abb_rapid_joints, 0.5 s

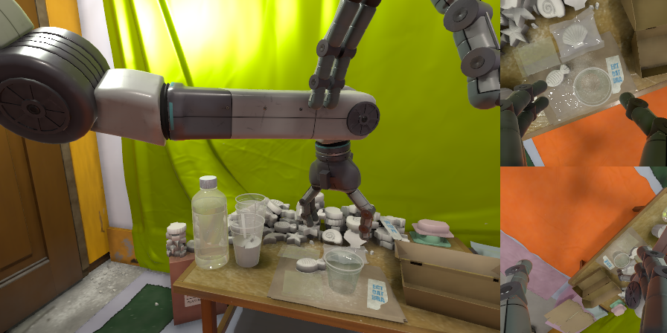R joints 96 -2 -68 81 64 -107 -15, 670 101 381, 0 0 -100, 0 100 0, 126, tips 0 -75 146, 12 74 147, -12 74 147. L joints 68 13 -34 57 22 -78 130, 828 291 138, 21 8 -97, 35 -94 0, 90, tips 0 54 145, 12 -53 147, -12 -53 147. Torso joints 28. Camera 449 -57 369, 46 86 -22, 88 -47 -2
T_ROB_R: MoveAbsJ [96.3,-1.6,-68.2,81.1,63.9,-107.2,-15.5], vmax, fine, tool0;
T_ROB_R: g_MoveTo 126.1;
T_ROB_R: Set_thumb [0.0,-74.9,145.6];
T_ROB_R: Set_index [11.5,73.6,146.7];
T_ROB_R: Set_middle [-11.5,73.6,146.7];
T_ROB_L: MoveAbsJ [68.4,13.4,-33.6,57.1,22.2,-78.2,130.3], vmax, fine, tool0;
T_ROB_L: g_MoveTo 90.0;
T_ROB_L: Set_thumb [0.0,54.4,145.4];
T_ROB_L: Set_index [11.5,-52.8,146.8];
T_ROB_L: Set_middle [-11.5,-52.5,146.8];
Set_torso [27.8];

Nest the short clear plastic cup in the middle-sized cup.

T_ROB_L: MoveAbsJ [69.7,10.3,-35.2,50.5,21.3,-73.6,131.0], vmax, fine, tool0;
T_ROB_L: g_MoveTo 90.8;
T_ROB_L: Set_thumb [0.0,54.7,145.4];
T_ROB_L: Set_index [11.5,-53.1,146.8];
T_ROB_L: Set_middle [-11.5,-52.9,146.8];
